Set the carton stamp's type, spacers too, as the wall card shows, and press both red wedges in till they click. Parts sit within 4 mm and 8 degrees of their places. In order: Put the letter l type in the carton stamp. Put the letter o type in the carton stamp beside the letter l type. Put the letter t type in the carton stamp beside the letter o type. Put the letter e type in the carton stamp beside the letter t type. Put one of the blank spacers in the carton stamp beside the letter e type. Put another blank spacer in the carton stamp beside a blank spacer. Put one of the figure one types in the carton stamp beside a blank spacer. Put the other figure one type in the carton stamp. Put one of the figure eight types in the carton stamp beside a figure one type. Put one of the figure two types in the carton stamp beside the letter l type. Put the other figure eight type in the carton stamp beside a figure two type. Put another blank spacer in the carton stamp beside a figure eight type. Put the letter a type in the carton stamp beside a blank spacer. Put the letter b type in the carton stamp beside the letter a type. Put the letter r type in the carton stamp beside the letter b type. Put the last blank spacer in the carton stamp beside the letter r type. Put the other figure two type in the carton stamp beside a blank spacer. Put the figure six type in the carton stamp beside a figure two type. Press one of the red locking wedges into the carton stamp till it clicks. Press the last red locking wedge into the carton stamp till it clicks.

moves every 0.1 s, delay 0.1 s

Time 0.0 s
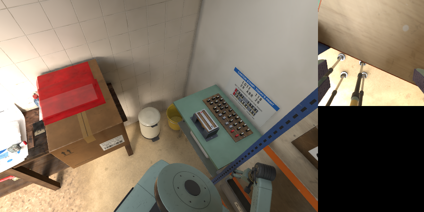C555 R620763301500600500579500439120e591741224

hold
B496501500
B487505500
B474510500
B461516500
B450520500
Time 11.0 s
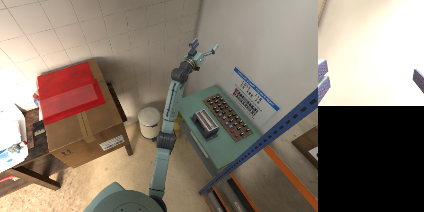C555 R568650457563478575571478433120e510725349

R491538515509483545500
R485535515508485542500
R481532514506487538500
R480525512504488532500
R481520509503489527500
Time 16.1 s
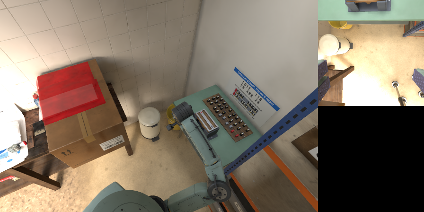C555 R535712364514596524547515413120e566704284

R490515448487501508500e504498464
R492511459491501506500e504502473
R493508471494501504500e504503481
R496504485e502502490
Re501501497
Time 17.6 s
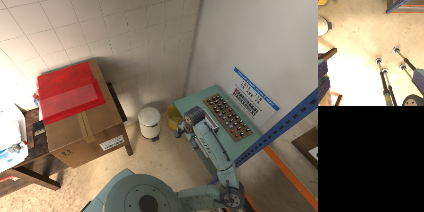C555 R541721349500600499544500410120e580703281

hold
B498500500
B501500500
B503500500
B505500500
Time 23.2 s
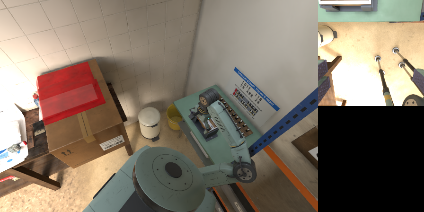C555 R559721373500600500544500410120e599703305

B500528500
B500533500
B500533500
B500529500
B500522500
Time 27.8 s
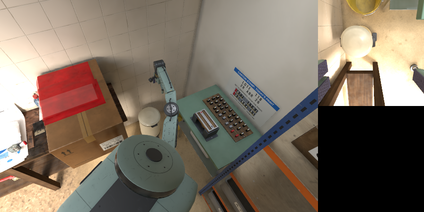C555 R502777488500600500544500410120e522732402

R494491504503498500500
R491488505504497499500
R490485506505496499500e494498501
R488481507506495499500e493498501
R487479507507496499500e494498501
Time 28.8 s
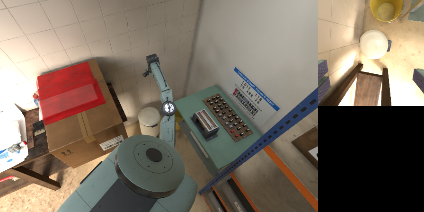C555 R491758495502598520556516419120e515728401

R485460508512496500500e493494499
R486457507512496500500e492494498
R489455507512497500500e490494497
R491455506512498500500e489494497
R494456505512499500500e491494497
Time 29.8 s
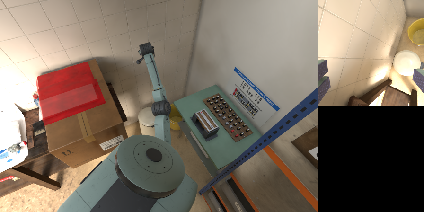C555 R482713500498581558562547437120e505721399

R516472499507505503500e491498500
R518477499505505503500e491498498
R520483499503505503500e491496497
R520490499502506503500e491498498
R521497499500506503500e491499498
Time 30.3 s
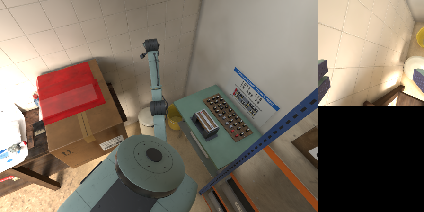C555 R491698499497575566554557438120e501718397

R521504499498506502500e492500499
R519510499497505502500e491501499
R517515499495505502500e492501498
R514520498494504502500e491500499
R512522497493503501500e491501499
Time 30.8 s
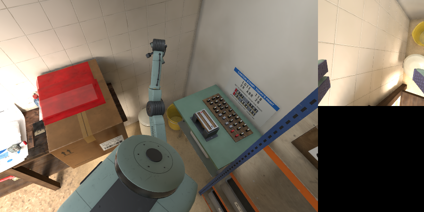C555 R501700499499577564545558432120e497718397

R509526497492503501500e491501499
R506527497492503501500e492501499
R503529496491501500500e492501498
R501529495491500500500e493501499
R500528494491500500500e493501499
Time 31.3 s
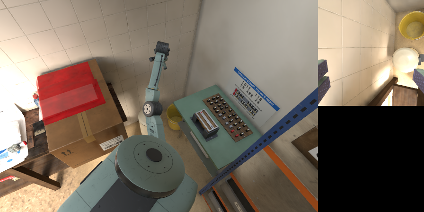C555 R506715497499586552540548422120e492719396

R498528494491500499500e493502499
R496526494491499499500e494501499
R495525494492499499500e494501500
R495522494493499499500e494501500
R495520495493499499500e497501498
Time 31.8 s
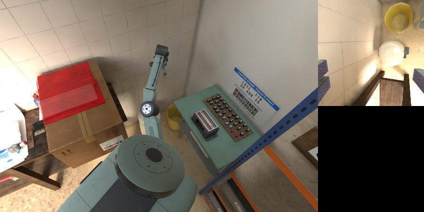C555 R505730494499592538541535416120e488720396

R495516495494499499500e498500500
R496513496495498500500e498501499
R497511496e496501501
R497508497498499500500e497501500
R498505499498500499500
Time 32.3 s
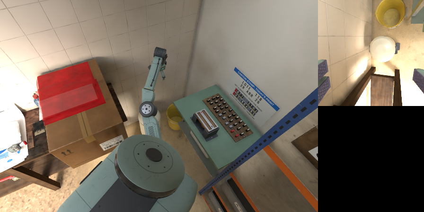C555 R503738492498596529544527414120e486721396

hold
hold
hold
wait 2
R499500499
R499499499
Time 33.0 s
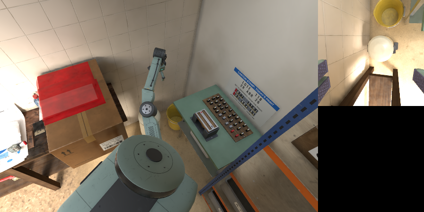C555 R502739492499596528544525414120e486721396

hold
hold
hold
B502499500
B510495500
B522490500
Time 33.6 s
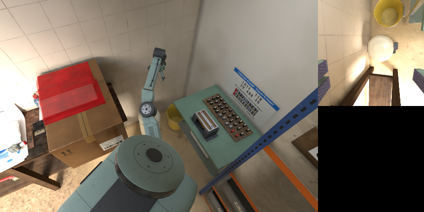C555 R502739492499596528544525414120e486721396

B536485500
B546481499
B554478499
B556477500
B557476500
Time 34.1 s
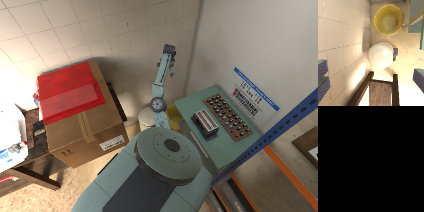C555 R521739502499596528544525414120e505721406

B552478500
B545481500
B534486500
B522491500
B509496500
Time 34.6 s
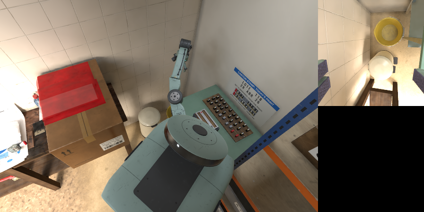C555 R546739516499596527544525414120e529721420

hold
R498499499
hold
hold
hold
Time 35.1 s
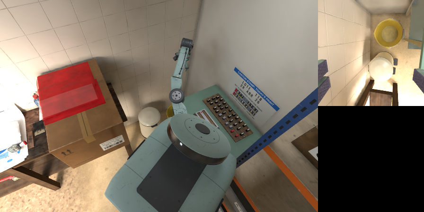C555 R547739516499596528544525414120e531721421

hold
hold
R504499489
R508497476499500500500
R512494460498500499500
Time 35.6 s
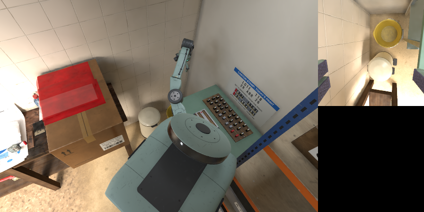C555 R548739515499596527544525414120e529721420

R516493449497500498500
R518492442496500498500e465501483
R519492441495500498500e471489479
R519492441494501498500e477486480
R519492440494501498500e481490483
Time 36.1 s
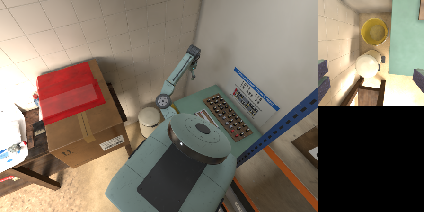C555 R557735486501597523544520413120e510722412

R519492440494500498500e483486480
R519492441494500498500e486484480
R520492440494500498500e490493488
R519493441495500498500e493500494
R519493441495501498500
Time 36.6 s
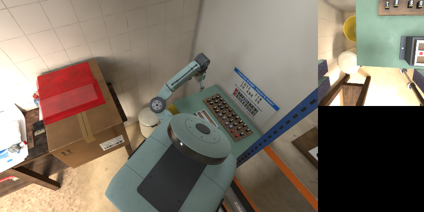C555 R568731455504599516545512411120e501716402

R519492441494501498500e499499498
R520491440494500498500e501497500
R520492441494500499500e504497502
R519492443495501499500e506496503
R517493448495501499500e508498505
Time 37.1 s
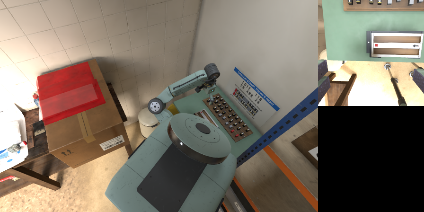C555 R577727427506599509545505411120e499715400

R513495459496500499500e508498505
R509497472
R505498486
R502499494
hold
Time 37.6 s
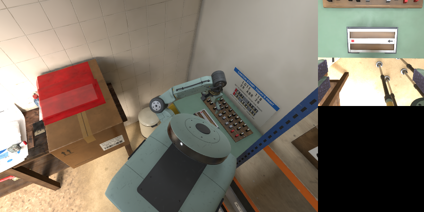C555 R583725408507600505545501410120e502713401

hold
R510507504499500500460
R521515508499499500460
R533525513500494500460
R541532517500488500460
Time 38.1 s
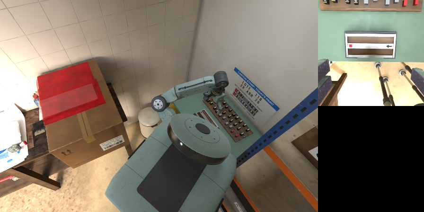C555 R587728409507600504545500411116e505713404

R545535518500481501460e527488510
R548536519499475501460e534492515
R548536519500471500460e539502522
R548537519500471500460e543515528
R547537519499471500460e544514523
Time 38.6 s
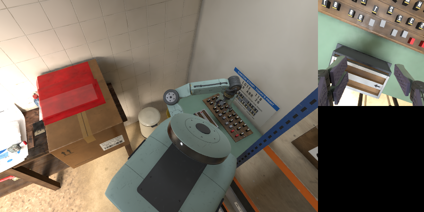C555 R612748420503600504577500437069e522711412

R548537519499471500465e546517521
R548536520499471500500e546520519
R548536519499471499500
R547538518499471499500
R544538517500472499500
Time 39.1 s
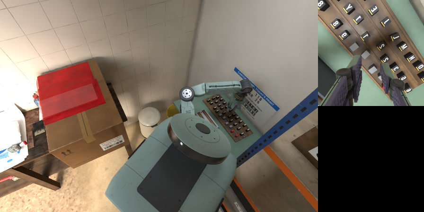C555 R635766429500600501598500479029e546720423

R537539515500475499500
R528538511500479499500e526515504
R516532507500486499500e514512503
R506522503500494499500e503509502
R501512501500498499500
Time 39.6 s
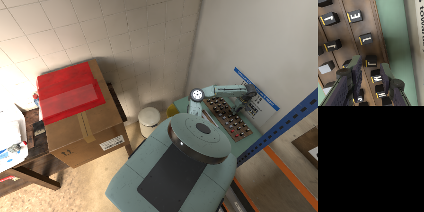C555 R652785436499600500598501519029e563727426

hold
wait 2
R500500500
hold
R500502499
R500504498
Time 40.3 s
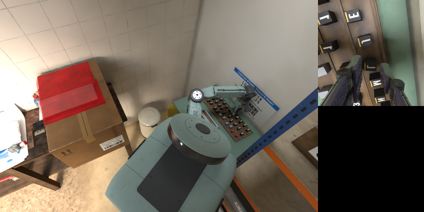C555 R653788436500600500598500521029e563729426

R499506499
R499506500
R500506500
R501506500
R500505500500500500488
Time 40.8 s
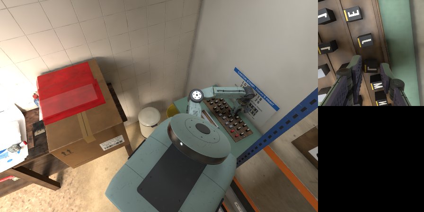C555 R652791435500600500598500521029e562730426

R500504500
R500502500
hold
hold
hold
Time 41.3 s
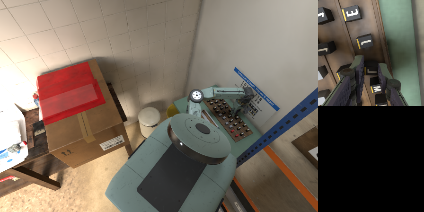C555 R652792435500600500598500521022e562731427

hold
R500489500
R499476499
R492465494500499500500e492480495
R483463488500497500500e483477494
R469465478500495500500
